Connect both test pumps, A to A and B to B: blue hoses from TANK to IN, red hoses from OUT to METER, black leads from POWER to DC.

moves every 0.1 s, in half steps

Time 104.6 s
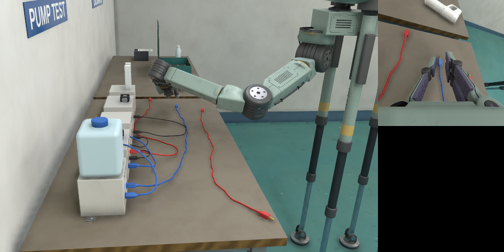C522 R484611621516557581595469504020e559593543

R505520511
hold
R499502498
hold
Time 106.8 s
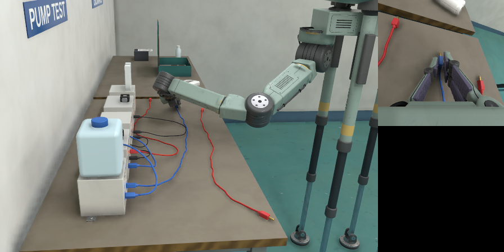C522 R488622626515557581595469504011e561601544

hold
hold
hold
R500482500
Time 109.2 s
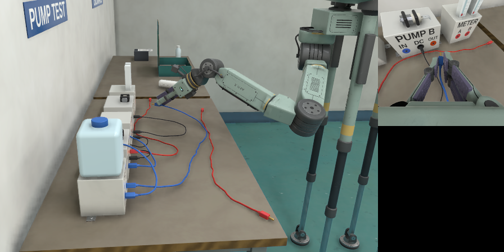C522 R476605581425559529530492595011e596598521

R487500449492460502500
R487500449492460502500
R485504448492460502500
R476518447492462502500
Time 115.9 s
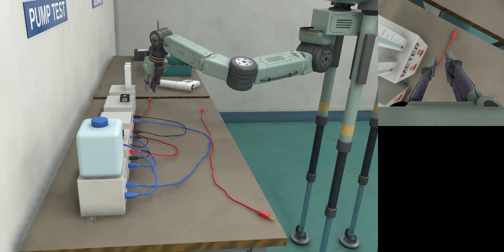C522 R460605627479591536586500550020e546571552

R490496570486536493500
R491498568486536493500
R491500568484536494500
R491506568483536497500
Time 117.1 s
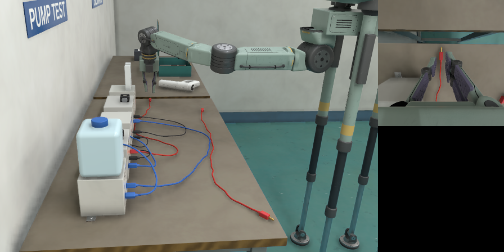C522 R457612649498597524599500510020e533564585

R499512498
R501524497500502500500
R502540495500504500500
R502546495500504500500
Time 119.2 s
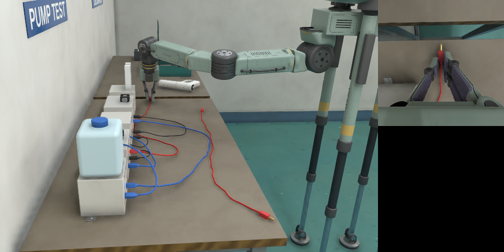C522 R458621648498597524600500508011e533570583

R501432493501490497500
R504418485500482496500
R509432476501472493500
R511460471503464492500
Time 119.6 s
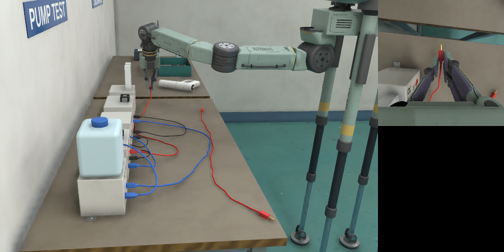C522 R459607644498597524597496523011e534562581

R511488466502462490500
R509498467502462490500
R510500469505462491500e511514462
R512500468505462491500
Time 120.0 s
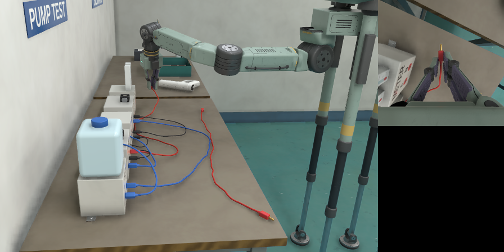C522 R461606638497596526587490548011e536563573

R511500466505462491500
R511500466505460491500
R510500469506462493500
R510500469507460492500
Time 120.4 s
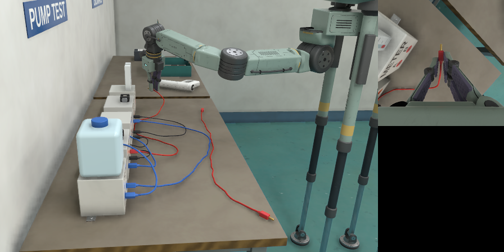C522 R463606631494596529570483570011e539565564

R510500469508462494500
R511500466508462494500
R510500469506462495500
R510500469508462494500
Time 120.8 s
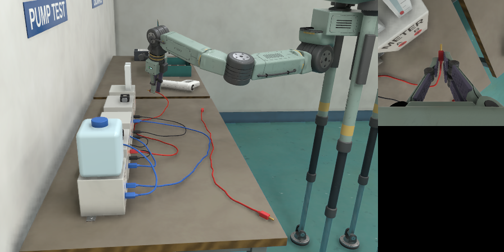C522 R465606625489594532547477585011e544567555

R510500469509462496500
R511500466509462496500
R509498467508462498500
R510500469508462498500
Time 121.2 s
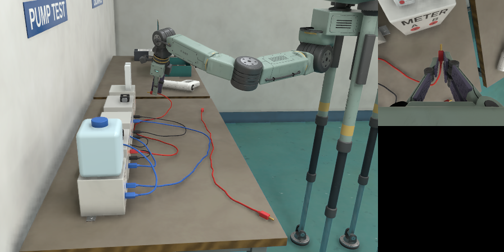C522 R467605618482592534522470593011e549569547

R509502467510460498500e530520464
R508506470510462498500
R500520476509464500500
R494536487506468499500
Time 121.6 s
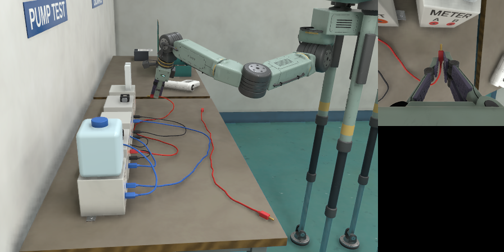C522 R468608612474590534496464593011e555573540

R488542499504480500500
R485540507
R490524507
hold
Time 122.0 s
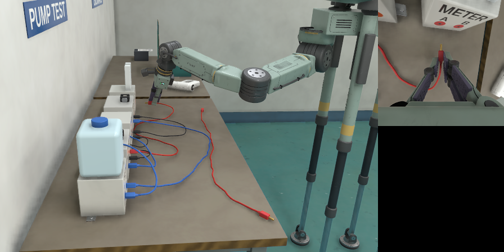C522 R466615613472590534491462592011e555577540

R500500500
hold
R498500501
R491502500
R479504498
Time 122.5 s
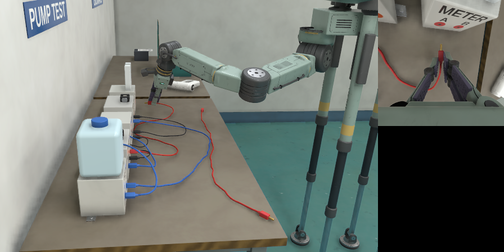C522 R465615613471590534491462592011e555577541

R472504497
R470504496
R470504496
R472504495
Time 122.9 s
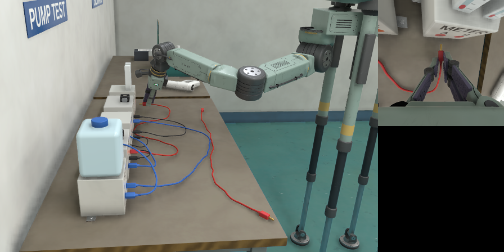C522 R459616613472590534491462592011e552577544

R474502496
R477500497
R477500497499498503500
R476500496
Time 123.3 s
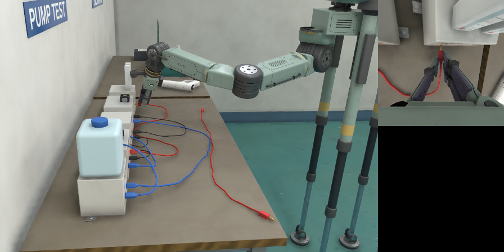C522 R455616612471590534491463592011e550576547

R473502495500496504500
R473502493501496506500
R475502494
hold
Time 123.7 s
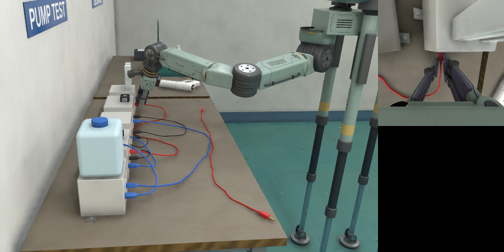C522 R452616612471590534491462592011e549576549

R491502500499498503500
R500502500500500500500
R503502501
R503502501500500500500
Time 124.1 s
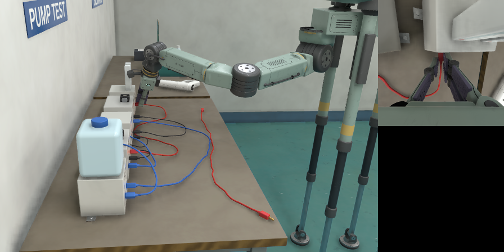C522 R452616612472590534491462592011e549576549

hold
hold
R500502500499500498510
R500502500499500498509
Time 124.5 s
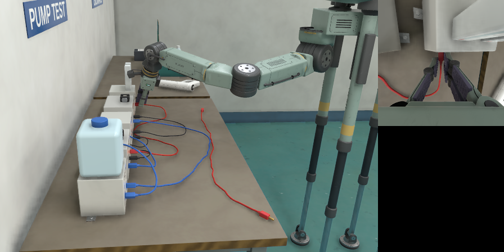C522 R453616612472590533490463592015e548576549

hold
R501498502
R510492502
R521482503
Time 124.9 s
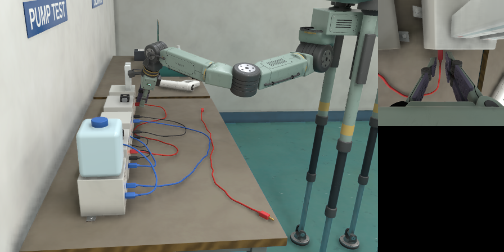C522 R454615612472590533490463592020e549575549

R540468501501506502500
R560458501501518506500
R567462502500528509500
R559476499499534512500
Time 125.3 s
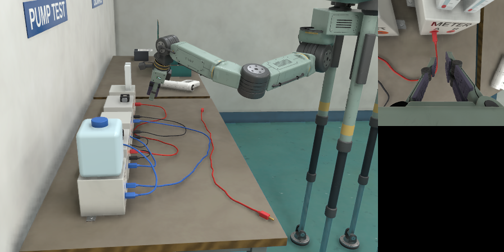C522 R464609612472589536502463593020e554574541

R548490498499538512500
R540496497501538513500
R539498498503540512500
R536498497503538512500
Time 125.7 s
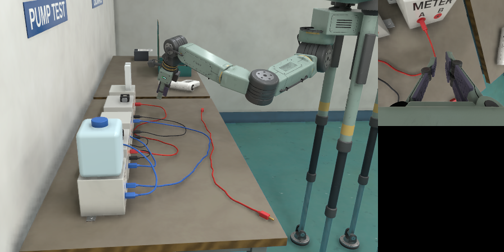C522 R474607612475586545533464587020e560578535

R536500497503538512500
R539500498505538511500e525532487
R538498496507538510500
R539498498507538510500
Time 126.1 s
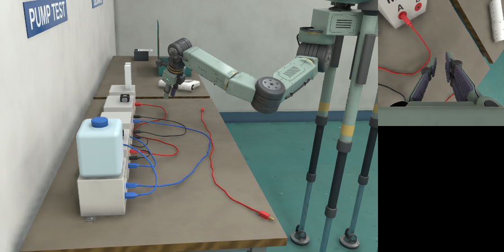C522 R482607611481582554558465573020e565584532

R539498498507538510500
R539498498509538509500
R538498496509538509500
R538498496510538508500
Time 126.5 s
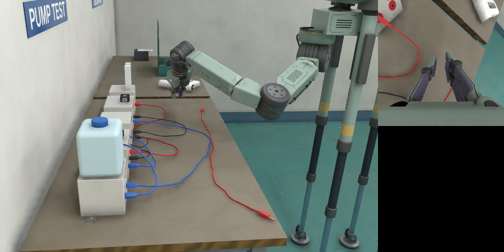C522 R489606610490578561576466556020e569588531

R539498498510538508500
R537498499511536506500
R536498497511536506500
R538498496511538506500
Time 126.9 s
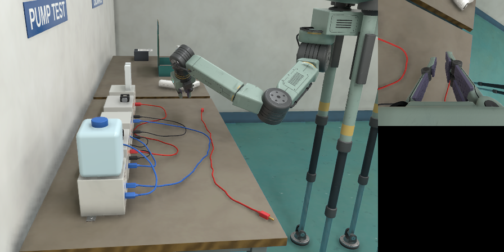C522 R498606610505572569591468527020e571593531

R540498495512538503500
R540498497512540503500
R539506500512538501500
R544514504513536500500
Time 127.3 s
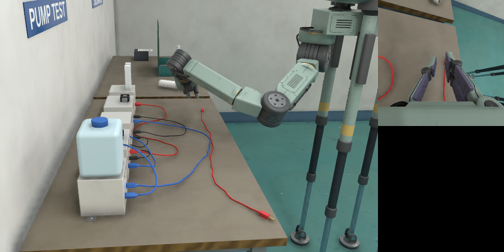C522 R506606609523566571595469499020e571596533

R539526509511528499500
R527534512504516500500
R516530510
hold
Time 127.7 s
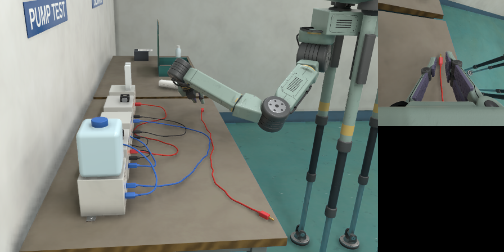C522 R511612611530564571594469488020e572601534

hold
R500500500
hold
R503506501
R506514504
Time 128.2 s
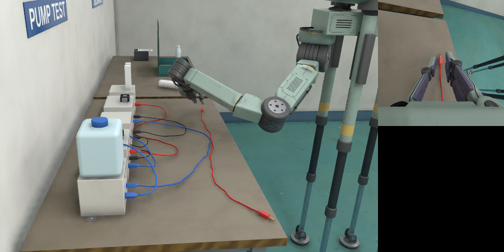C522 R512612611530564571594469488020e572601534

R511528510
R516540515
R516540515
R511532510
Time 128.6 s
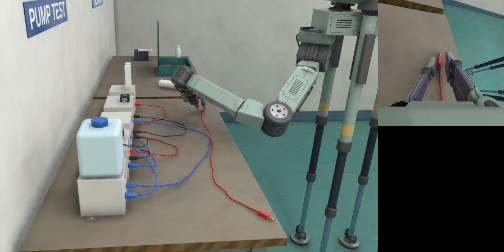C522 R514619614530564571594469488020e575606535

R508520507
R503510503
hold
hold
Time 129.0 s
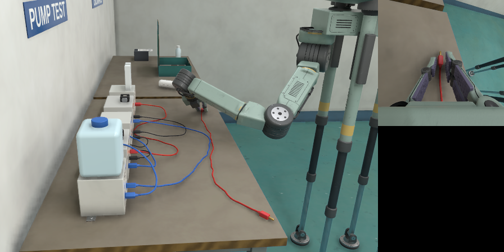C522 R515622615530564571594469488020e576607535

R500500500500500500480
hold
hold
hold
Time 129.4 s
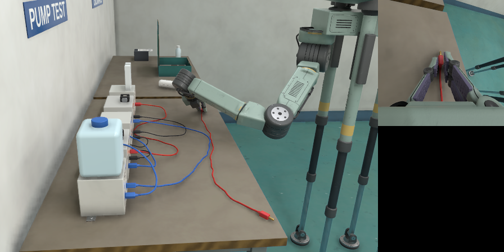C522 R515622615530564571594469488012e576607535

hold
hold
hold
hold
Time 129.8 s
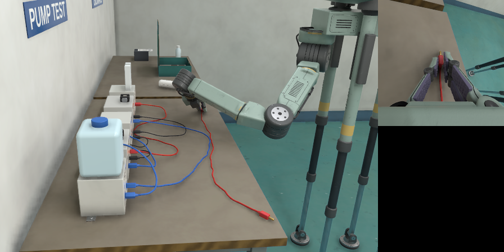C522 R515622615530564571594469488012e576608535

hold
hold
R500480500
R498458501500498500500
R490430502501490502500
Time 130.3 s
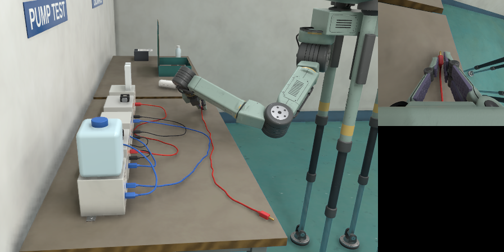C522 R515618615529564571594469489012e575606535

R480420505502480504500
R471434509500470504500
R463462510501462506500
R461488511501460506500
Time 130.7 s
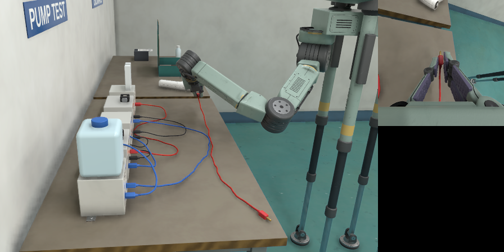C522 R511606616517565574596472504012e575601532

R458496510502460508500
R461500511499460507500
R460500509499458507500e516514497
R461500511497460508500e513512499
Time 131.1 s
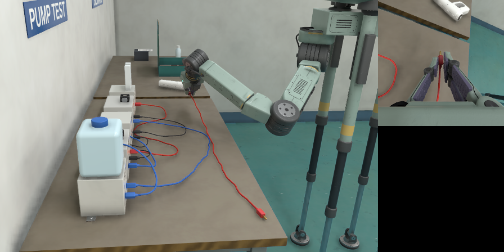C522 R502605619488565575591477534012e579603531

R460500509497460508500
R460500509496460506500
R462500509496460506500
R463500510496460506500
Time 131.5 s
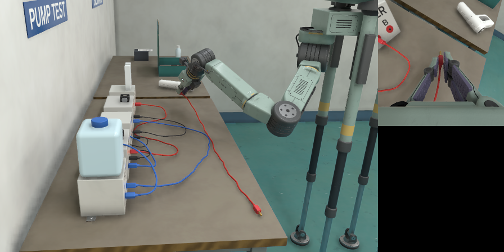C522 R493605621465566567578482559012e580603530

R460500509496458506500
R460500509496458506500
R460500509494460505500
R462500509494460505500
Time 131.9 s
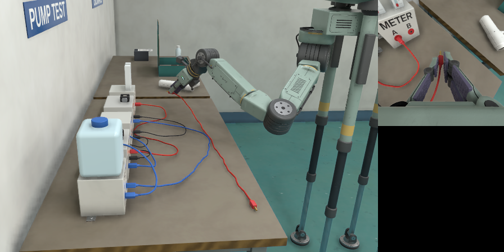C522 R485605623445566551559487580012e576601532

R462500509493460503500
R462500509493460503500
R462500509493458503500
R463500506495458502500
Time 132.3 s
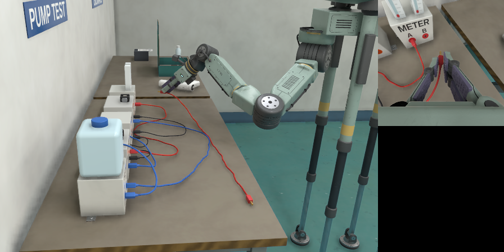C522 R477605624432566530534492594012e567599538

R464500508495460502500
R462502509492460502500
R459508508492460502500
R452520506492462502500
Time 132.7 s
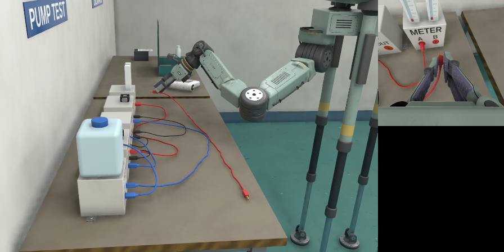C522 R469606626426567507506497600012e556596547

R449532504494466501500
R454540501496478500500
R469538499
R484524499
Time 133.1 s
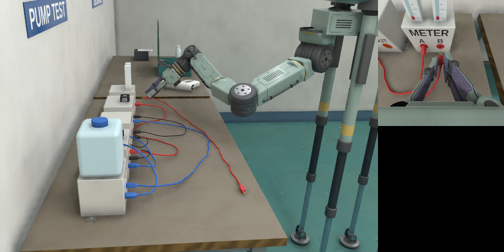C522 R460613626426566492489500599012e550596556

hold
hold
hold
R492504497
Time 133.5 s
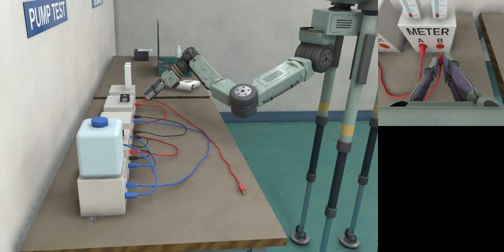C522 R459614626426566492490500599012e550596556

R483508497
R479508497
R479506497
R479502498
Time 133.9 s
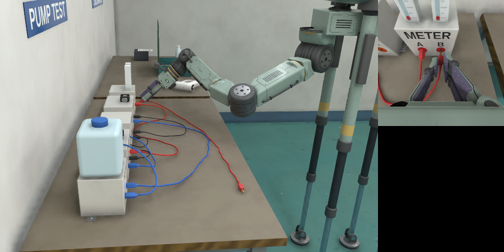C522 R455615625426566492490500599011e549596557

R479500498
R479500497501500502500
R475500494500500504500
R472502491499498507500
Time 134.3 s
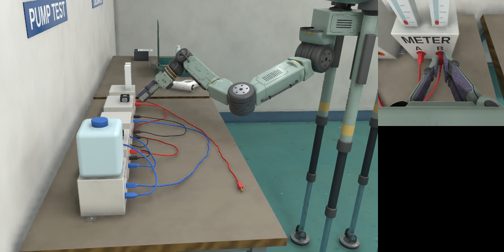C522 R453615626426567493490500600011e549595558

R469502490
R469502490
R471502489
R482502495501500506500
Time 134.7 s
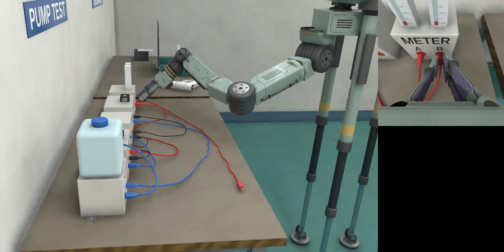C522 R453615626427567492490500599011e548595559

R493500499502500504500
R495500498501500502500
R495500498
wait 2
R487500495500500504500
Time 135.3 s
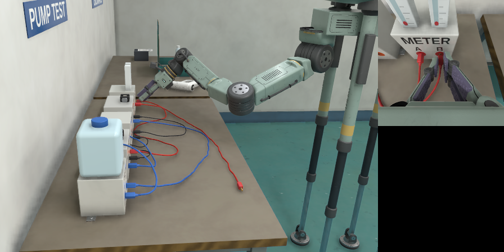C522 R452615626427567493490500600011e548595558

R479502492499500507500
R471502489500498509500
R465504485501498511500e498490496
R463504486
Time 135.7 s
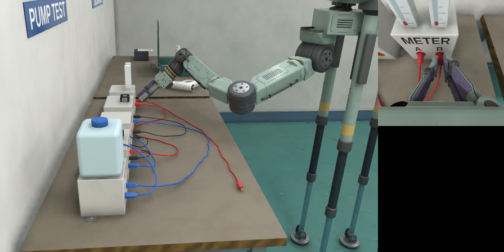C522 R452615626426567493490500600011e548594558

hold
hold
hold
hold
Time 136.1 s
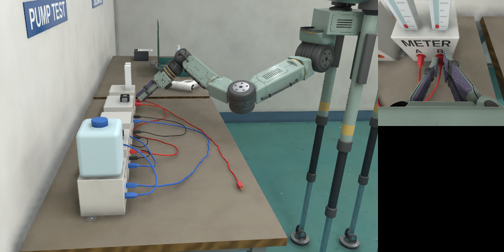C522 R451615625425566493490500600011e548594558

hold
R483504492499502503500
R495502494499504498500
R502500495500506496500
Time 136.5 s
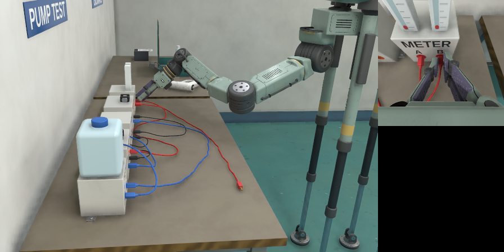C522 R451615625426567495493500600011e548593557

R505500498499504494500
R498502495498502496500
R488504492498498501500
R477504488500498504500
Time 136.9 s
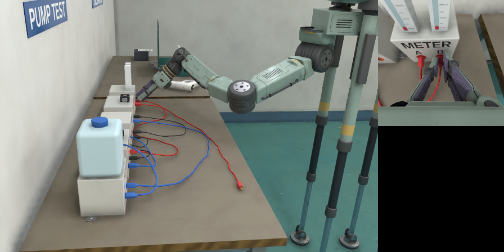C522 R451615625427568496495500600011e548593556

R470506487499498507500
R469506485
hold
hold
R487502495500498500500
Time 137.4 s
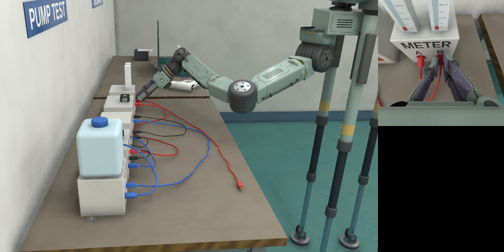C522 R451615625427568496495500600011e549593557

R501500502500498496500
R503498503500500496500
hold
hold
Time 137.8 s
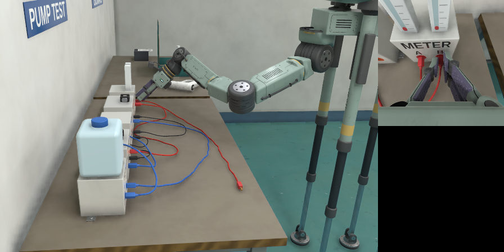C522 R451615625427569497495500600011e548593556

R502500499501498497510
R503500501501498497509
hold
R500500500499500498500
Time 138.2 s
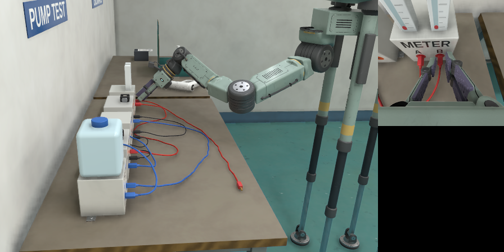C522 R451615625428569496494499600020e548593557

R502498499
R513488500
R528476498500498500500
R550466479502492499500
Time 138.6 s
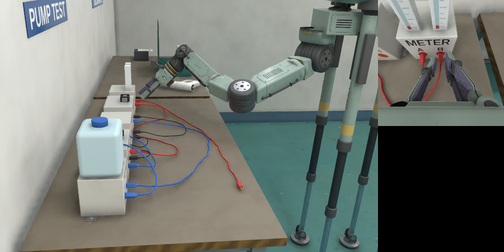C522 R454612625428569496494500600020e548592556

R566462457503486501500
R570470431503478503500
R566482413505472502500e542492439
R559494403505468502500e546462426
